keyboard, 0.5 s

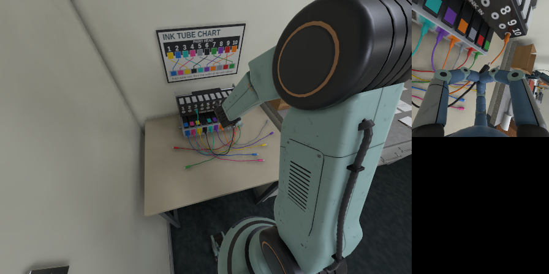R 146 519 533, 27 71 65, 89 -44 10, 1, tips 0 -9 132, 5 3 130, -8 6 133. Base. Head -14 52. Camera 1556, 0 78 62, 100 0 0

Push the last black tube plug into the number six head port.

> a52 f9 w39 i1 q19 l2 x1 thumb 0 1 -1 index -1 0 -1 middle 1 -1 -1
